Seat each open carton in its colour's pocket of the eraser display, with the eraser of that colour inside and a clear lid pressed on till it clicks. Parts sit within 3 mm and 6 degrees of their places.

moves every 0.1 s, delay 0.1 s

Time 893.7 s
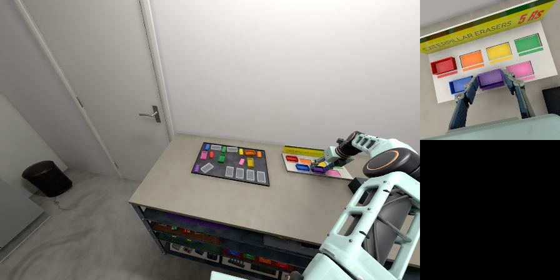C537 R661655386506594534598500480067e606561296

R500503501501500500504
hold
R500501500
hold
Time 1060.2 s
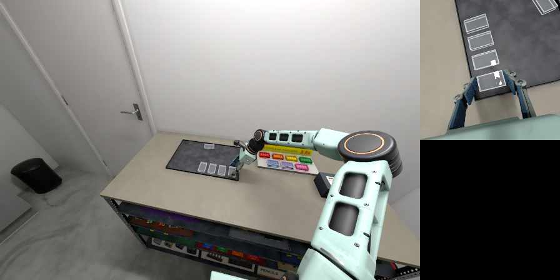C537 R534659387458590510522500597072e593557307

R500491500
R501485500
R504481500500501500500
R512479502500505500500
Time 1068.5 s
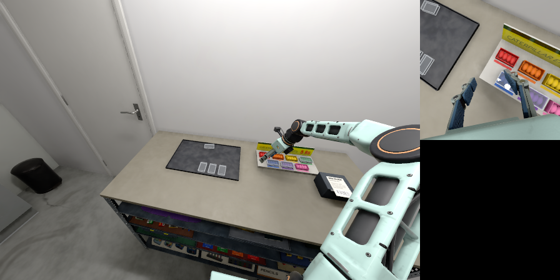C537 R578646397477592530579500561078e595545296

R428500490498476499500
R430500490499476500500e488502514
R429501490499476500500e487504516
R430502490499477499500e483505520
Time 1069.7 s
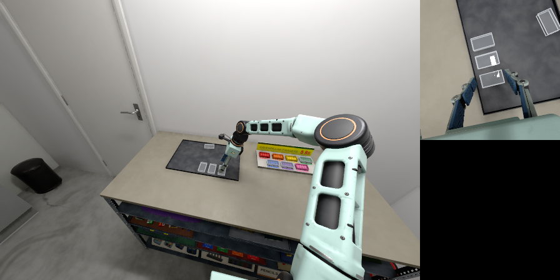C537 R519652389467594507522500598078e579549313

hold
hold
R500507502
R500514503
R499516502
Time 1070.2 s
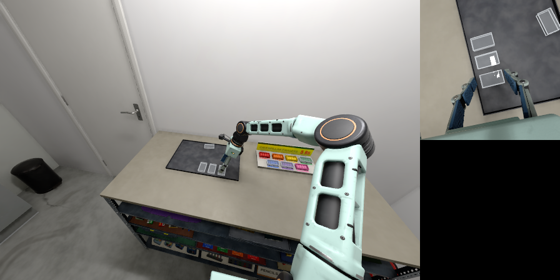C537 R519654390467594507522500598078e579551314

R500513501
R500509500
R500505500500500500492
R500502500
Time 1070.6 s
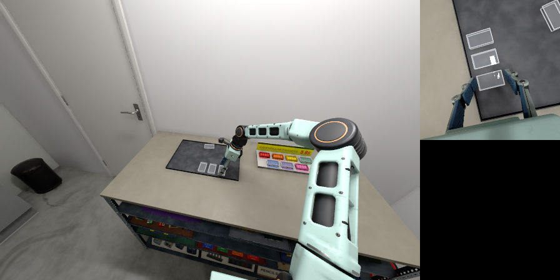C537 R518659390467594507522500598078e579553315

hold
hold
hold
R500496500500500500497
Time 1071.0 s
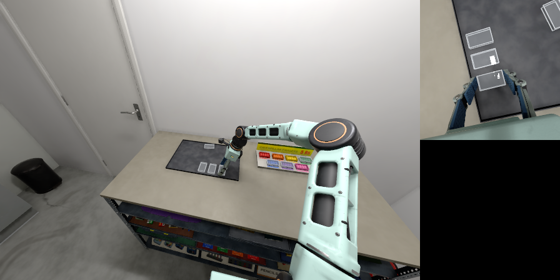C537 R519659390467594507522500598072e579553316

R500491500
R501485500500501500500
R504481500500502500500
R513479502500505500500
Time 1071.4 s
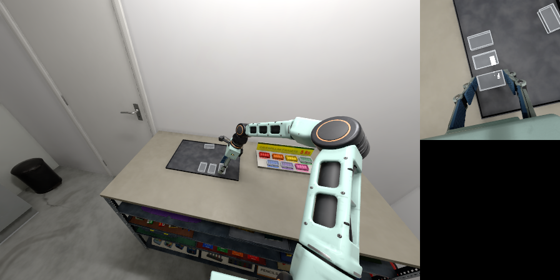C537 R519654390467594508523500597072e579550313

R525480505500509500500
R540485508500515500500
R554489510500521500500e517491481
R562494512500524501500
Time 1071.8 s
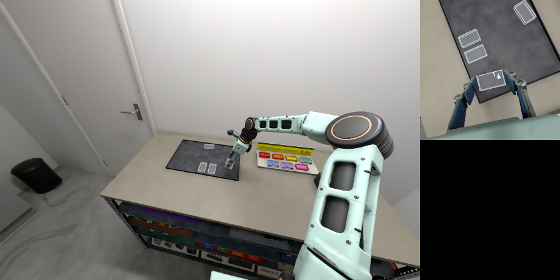C537 R535646393469594515544500590072e584545307

R567498513500526500500
R569501513500527500500
R568500513500527500500
R570500513500527500500
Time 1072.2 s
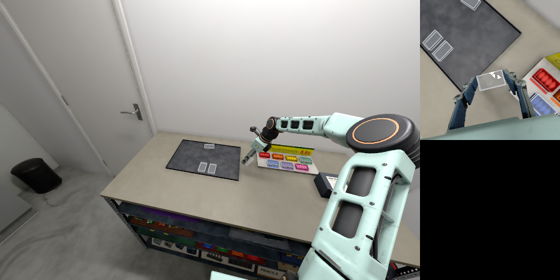C537 R565646399477594525575501566072e589544301

R569500514500526499500
R568500513500526499500
R569500513500527499500e507510502
R570500513500527500500
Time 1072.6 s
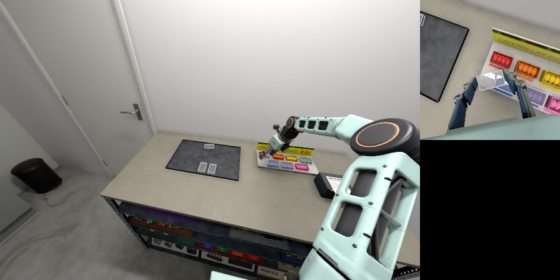C537 R595646404489594532595501532072e592547301

R568501513500526500500
R564502512500525499500
R559503511500524499500
R549505509501520499500
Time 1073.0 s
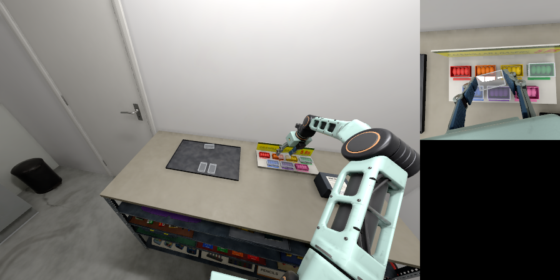C537 R623647409501594533600501494072e594556306

R535507507501514499500
R519508505500508499500
R508507503
R503506501
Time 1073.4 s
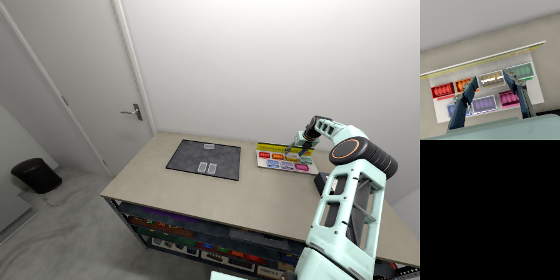C537 R633650411506594533598501480072e594563310

R500503500
R499502500
hold
hold
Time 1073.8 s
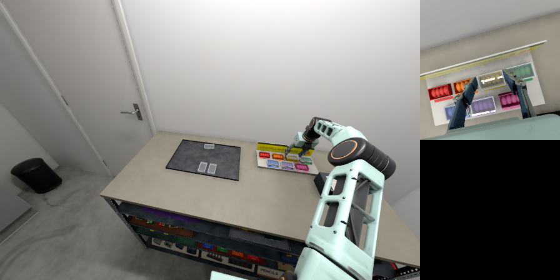C537 R633651411506594533598500481072e594564310

R500503500
R500505500
R500505500
R500504500
hold
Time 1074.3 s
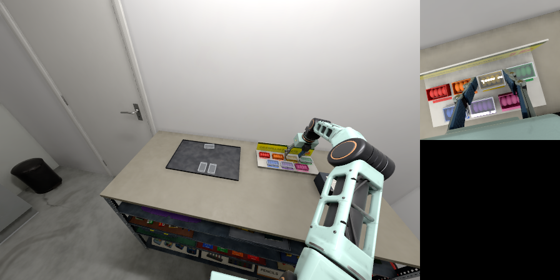C537 R633653411506594533598500481072e595564310

hold
hold
R500500500500501500504
hold
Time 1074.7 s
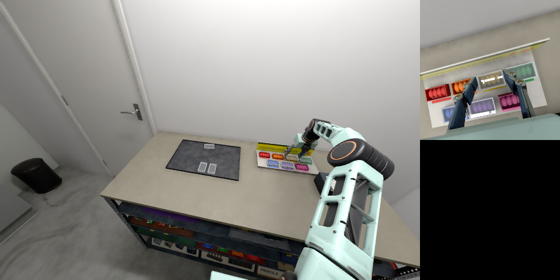C537 R633653411506594533598500480073e595564310

hold
hold
R500499500
R500496501
R500493503
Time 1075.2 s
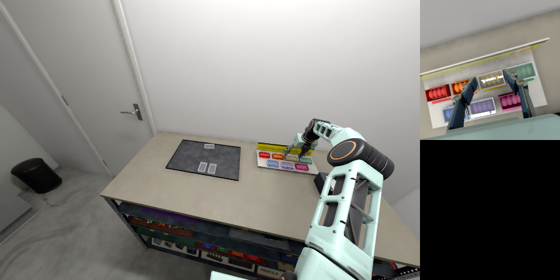C537 R633652411506594533598500480076e594564310

R500495502
R500499501
hold
R500500500
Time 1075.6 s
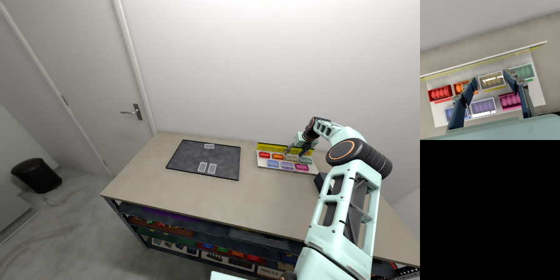C537 R633651412506594533598500480076e594565311

R500500500500500500466
hold
R500500500
hold
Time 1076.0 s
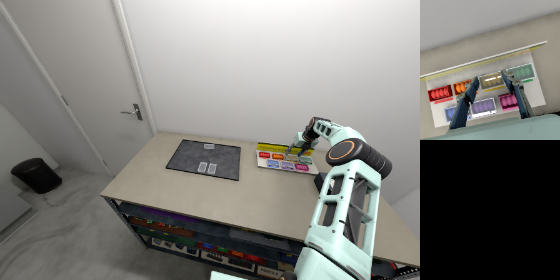C537 R633651412506594533598500480050e594565311

hold
hold
hold
R500503500
R500506500
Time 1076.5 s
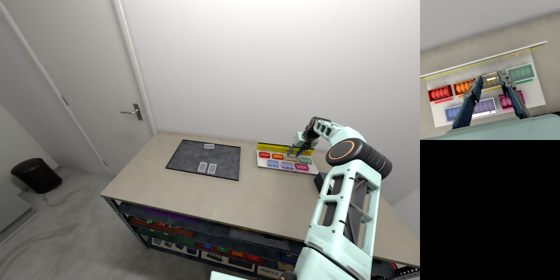C537 R633651412506594533598500480042e594565311

R500511500
R500513501
R500517500
R500520500
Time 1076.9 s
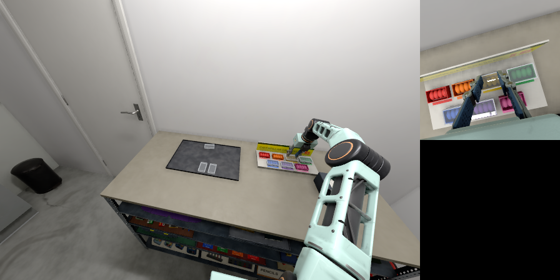C536 R634653413507594534598500480042e595566312

R500520500
hold
hold
R500508500
R499499500
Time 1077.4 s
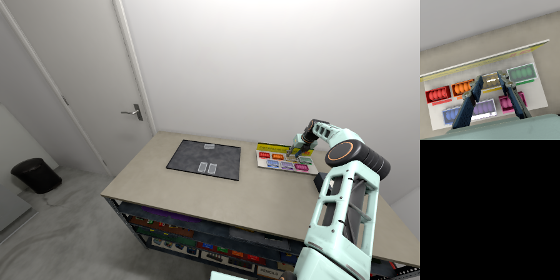C536 R634653413507594534598500480042e595566312

R499495500
R499493500500499500500
R498490499
R493489498500497500536
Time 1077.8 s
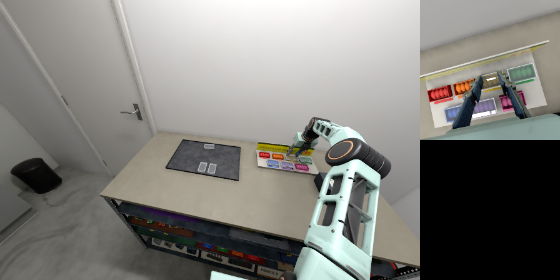C537 R633651412506594533598500481042e594564310

R480489497500493500500
R467491496500489500500
R452494493500484500500e498474486
R441497491500479500500e498475485
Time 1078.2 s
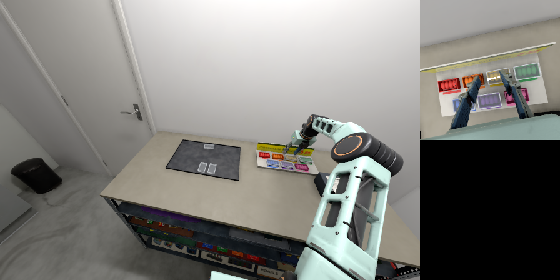C537 R622647411502594534600500493069e593554306

R435499490500477500500e495478488
R432500490500477500500e493482491
R432500489500477500500
R433500489499477501500
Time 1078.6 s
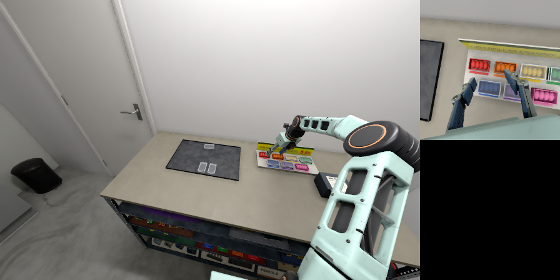C537 R594646406492594533596499526078e590545302

R432500490499476501500
R431501490500476501500
R432500490500477501500
R432500489499477500500
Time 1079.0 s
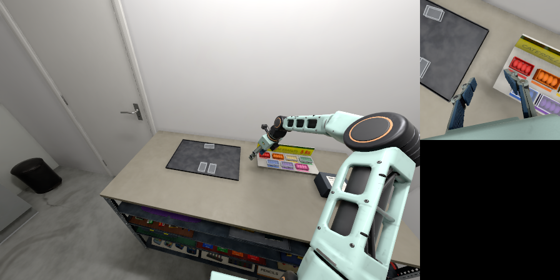C537 R564646402480594528581499558078e585542303

R433500489499477500500e490503511
R433500490500477501500
R434502490500477501500
R432503489500476500500
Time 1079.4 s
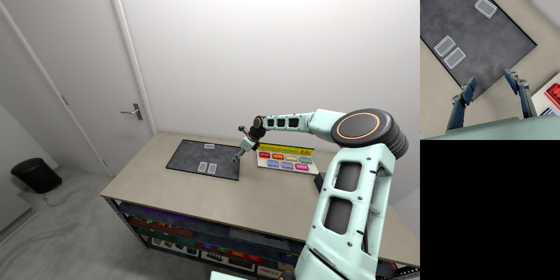C537 R535646397472594520557500582078e579544309

R437505490500478500500
R446507491500482501500
R458509494500486501500
R472511496500490500500
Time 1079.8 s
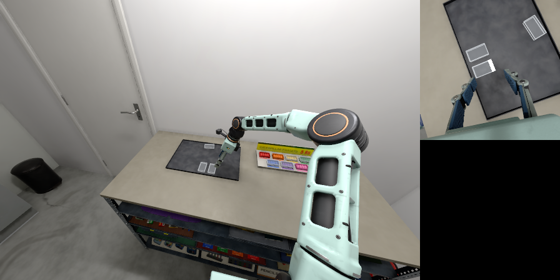C537 R509648393467594510529500596078e571548316

R486509498500495500500
R495506499500498501500
R499503500
hold
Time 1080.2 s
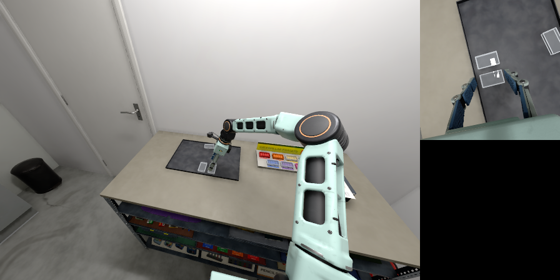C537 R504652392467594508522500598078e570550318

hold
hold
R501507501
R501514502500501499500
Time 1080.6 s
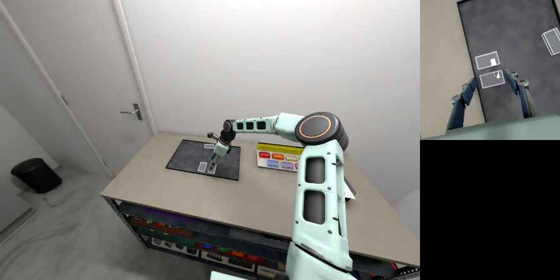C537 R504653393466594508522500598078e570551319

R500517502
R499514501
R500509501
R501505500500500500492
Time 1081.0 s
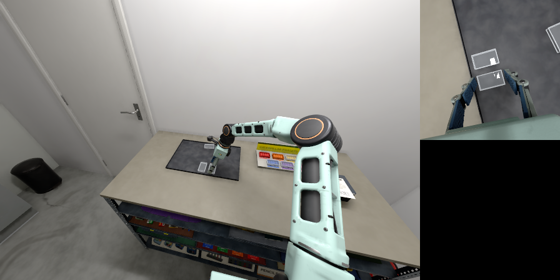C537 R504659393467594508523500597078e569554320

R500502500
hold
hold
R500499500
R500496500500500500497
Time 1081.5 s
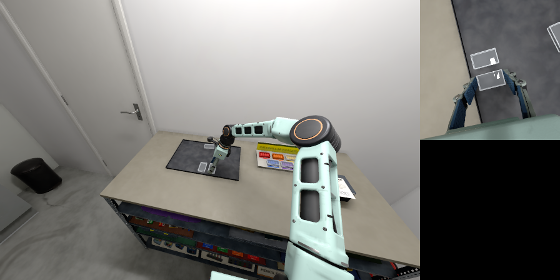C537 R504659393467594508523500597072e569554321

R500492500
R501486500e504495496
R504481500500501500500
R513478500500504500500
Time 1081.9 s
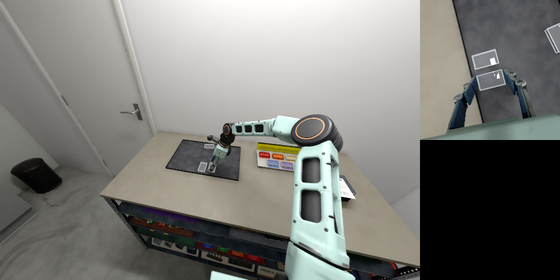C537 R504655393467594508523500597072e570552319

R523480499500508500500
R538484499500512500500
R551488500500516500500
R559494500500519501500
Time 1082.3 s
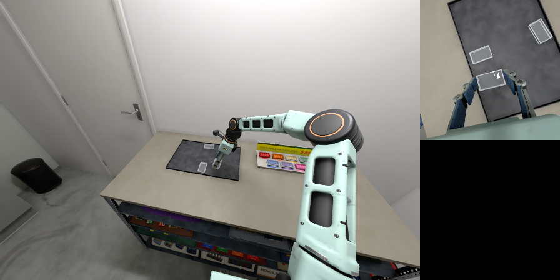C537 R517647393469594513536499593072e576544311

R564499500499521501500
R565500500499521500500
R564500500500521499500e518493479
R564500500500521499500e517495480
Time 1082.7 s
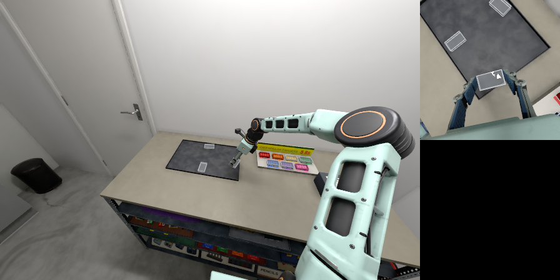C537 R544646393473594521563500578072e585540301

R566500500500521500500e514496483
R565500500500521500500
R565500499500521500500
R564499500500521500500
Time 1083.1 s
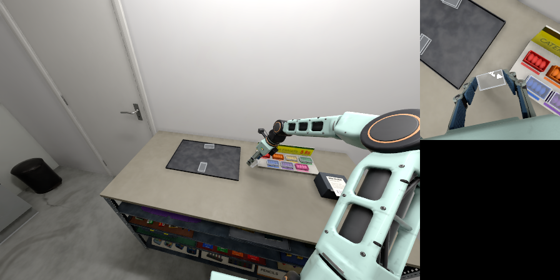C537 R572646393481594529584500554072e590538294

R566499500500521499500
R565500500500521499500
R565500499500521500500
R565500500500521500500
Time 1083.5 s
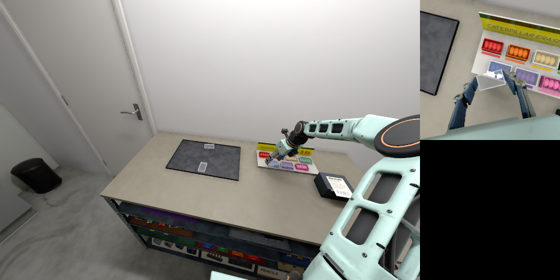C537 R600646392491594533597500525072e594540292

R565500500500521499500
R561502499500520499500e510514502
R557503499500519499500
R546505499500515500500
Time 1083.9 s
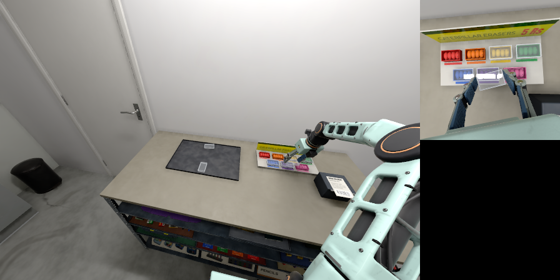C537 R628646392501594534600501495072e599546293

R533506501500511499500
R519507500500506499500
R507507500500503499500
R502505500
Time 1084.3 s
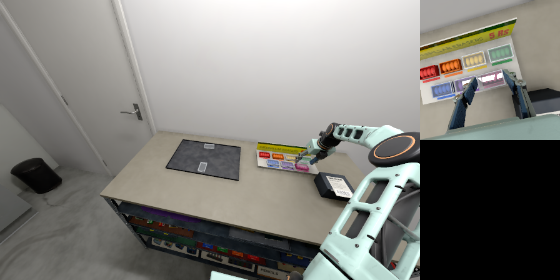C537 R640649392506594533598500481072e600550295

R500504500
hold
R500501500501500500500
hold
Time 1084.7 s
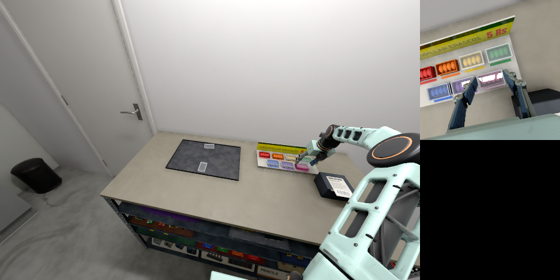C537 R640650392507594533598500480072e600550295

hold
R499502501
R498505502
R499506502
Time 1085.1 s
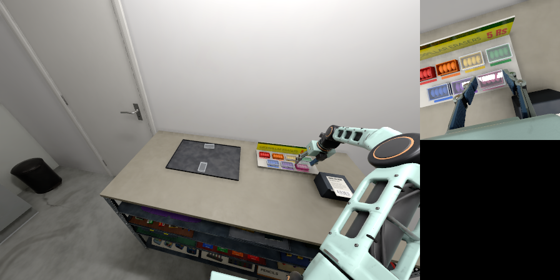C537 R640651392507594534598500480072e600551295

R500505501
R500503500
hold
R500500500
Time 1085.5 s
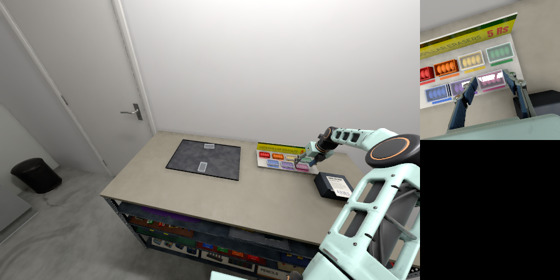C537 R640653393507594534598500480072e601552296

hold
hold
R500500500500500500504
hold
hold
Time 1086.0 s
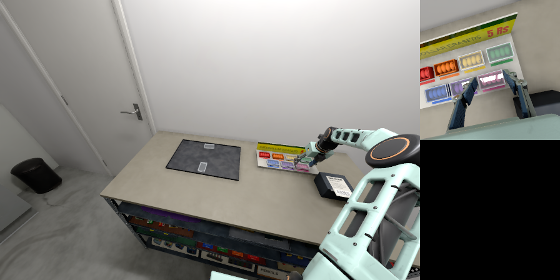C537 R640653393507594534598500480076e601552296

hold
R500498501
R501494503
R501493503
hold
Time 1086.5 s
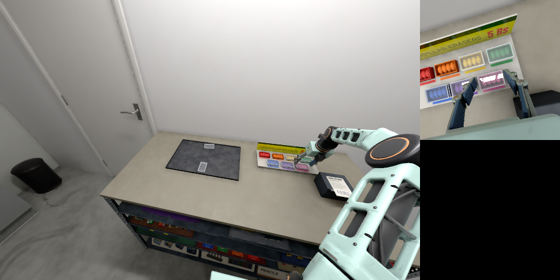C537 R640651393507594534598500480076e600551296

R500499501
hold
hold
R500500499500500500466
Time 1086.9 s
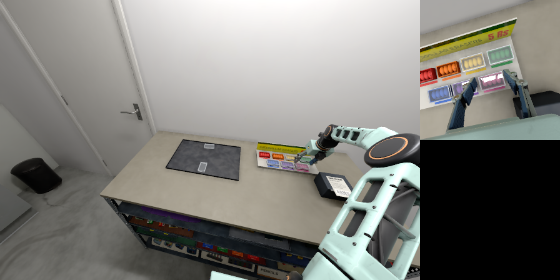C537 R640650394507594534598500480076e600552296

hold
R500500500
hold
hold
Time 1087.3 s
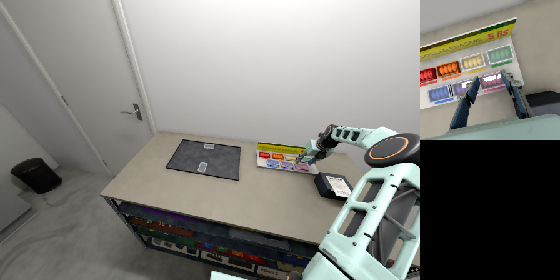C537 R640650394507594534598500480046e600551296

hold
R501502500
R501505500
R501509500
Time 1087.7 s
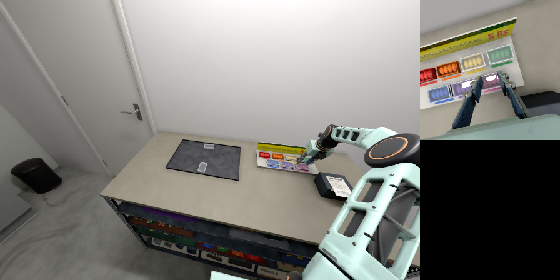C537 R640651394507594534598500480042e600552297

R500512500
R500515500
R500519500
R500520500
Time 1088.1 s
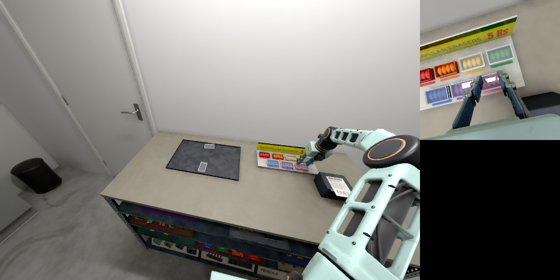C536 R641653394507594535598500480042e601553298

R500520500
hold
hold
R499508500
R499499500
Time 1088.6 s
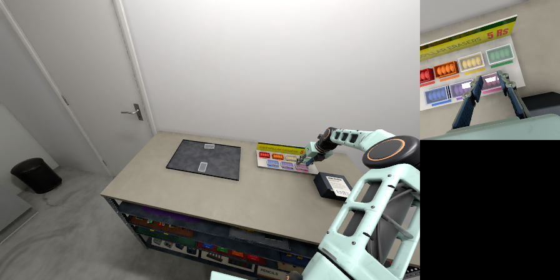C536 R641653394507594535598500480042e601553298

R499495500
R499493500
R497490501
R492489503500500500536
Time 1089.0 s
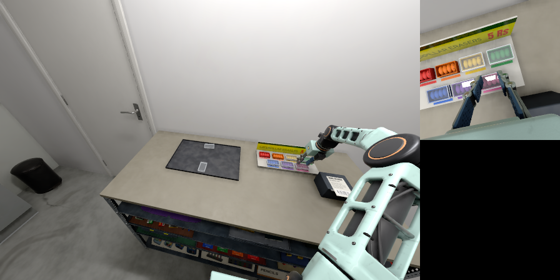C537 R640650394507594533598500480042e600551296

R480490508501499500500
R467491513
R452494518502499500500
R443497521502499499500
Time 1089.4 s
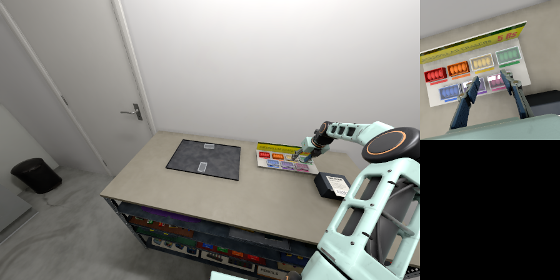C537 R630646398507594535598500481073e594545298

R436499524503498499500e474486513
R433499525503498500500
R434500524503498500500
R434501524502498500500
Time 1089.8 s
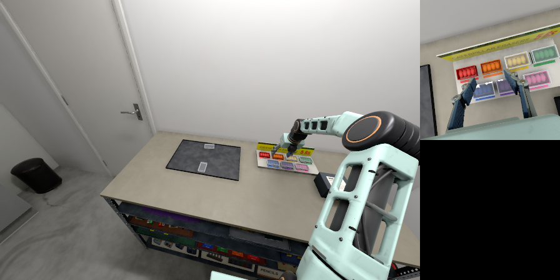C537 R602646408507592539599500483078e581540305

R434500524502498500500
R434499525503498500500
R434500525503498500500
R434500525503498500500
